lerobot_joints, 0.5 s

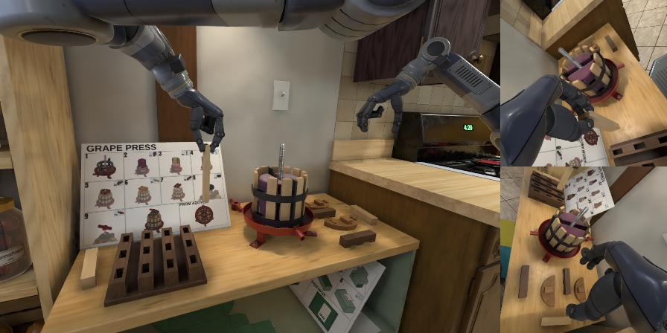R joints 67 57 -56 116 85 -98 -22, 387 -209 343, 0 0 -100, 50 87 0, 69, tips 15 4 124, 24 89 126, 6 88 125, -10 40 66, -21 39 59. L joints 71 83 -87 85 118 -80 -72, 447 294 290, 0 1 -100, -12 99 0, 7, tips 15 -35 125, 25 -56 126, 6 -58 125, -10 -42 57, -22 -41 51. Torso joints 659. Base. Camera -131 421 383, 90 -38 -23, -38 -92 4
{"right_j1.pos": 66.8, "right_j2.pos": 56.6, "right_j3.pos": -55.7, "right_j4.pos": 116.2, "right_j5.pos": 85.0, "right_j6.pos": -98.2, "right_j7.pos": -22.4, "right_grip.pos": 72, "right_thumb_x.pos": 14.7, "right_thumb_y.pos": 4.4, "right_thumb_z.pos": 124.2, "right_index_x.pos": 23.9, "right_index_y.pos": 88.9, "right_index_z.pos": 125.6, "right_middle_x.pos": 6.2, "right_middle_y.pos": 88.4, "right_middle_z.pos": 125.2, "right_ring_x.pos": -9.8, "right_ring_y.pos": 39.9, "right_ring_z.pos": 66.0, "right_little_x.pos": -21.0, "right_little_y.pos": 39.5, "right_little_z.pos": 59.5, "left_j1.pos": 70.8, "left_j2.pos": 83.5, "left_j3.pos": -87.1, "left_j4.pos": 84.8, "left_j5.pos": 117.9, "left_j6.pos": -79.6, "left_j7.pos": -72.1, "left_grip.pos": 7, "left_thumb_x.pos": 14.9, "left_thumb_y.pos": -35.0, "left_thumb_z.pos": 124.6, "left_index_x.pos": 24.5, "left_index_y.pos": -55.5, "left_index_z.pos": 126.3, "left_middle_x.pos": 5.7, "left_middle_y.pos": -57.7, "left_middle_z.pos": 125.1, "left_ring_x.pos": -9.6, "left_ring_y.pos": -41.6, "left_ring_z.pos": 56.6, "left_little_x.pos": -21.5, "left_little_y.pos": -40.8, "left_little_z.pos": 51.5, "t1.pos": 659.4, "forward.pos": 0.0, "left.pos": 0.0, "turn_left.pos": 0.0}

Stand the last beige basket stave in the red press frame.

{"right_j1.pos": 67.2, "right_j2.pos": 55.7, "right_j3.pos": -56.3, "right_j4.pos": 116.3, "right_j5.pos": 84.3, "right_j6.pos": -97.9, "right_j7.pos": -23.0, "right_grip.pos": 72, "right_thumb_x.pos": 14.6, "right_thumb_y.pos": 4.4, "right_thumb_z.pos": 124.3, "right_index_x.pos": 23.9, "right_index_y.pos": 89.4, "right_index_z.pos": 125.6, "right_middle_x.pos": 6.1, "right_middle_y.pos": 88.6, "right_middle_z.pos": 125.2, "right_ring_x.pos": -9.9, "right_ring_y.pos": 40.0, "right_ring_z.pos": 65.7, "right_little_x.pos": -20.7, "right_little_y.pos": 39.5, "right_little_z.pos": 59.5, "left_j1.pos": 60.5, "left_j2.pos": 88.7, "left_j3.pos": -85.0, "left_j4.pos": 94.6, "left_j5.pos": 115.5, "left_j6.pos": -68.5, "left_j7.pos": -47.6, "left_grip.pos": 0, "left_thumb_x.pos": 18.6, "left_thumb_y.pos": -55.9, "left_thumb_z.pos": 116.6, "left_index_x.pos": 21.8, "left_index_y.pos": -42.9, "left_index_z.pos": 121.6, "left_middle_x.pos": 6.1, "left_middle_y.pos": -49.9, "left_middle_z.pos": 121.1, "left_ring_x.pos": -10.6, "left_ring_y.pos": -42.5, "left_ring_z.pos": 55.7, "left_little_x.pos": -21.2, "left_little_y.pos": -40.8, "left_little_z.pos": 51.4, "t1.pos": 664.4, "forward.pos": 0.0, "left.pos": 0.2, "turn_left.pos": 0.0}
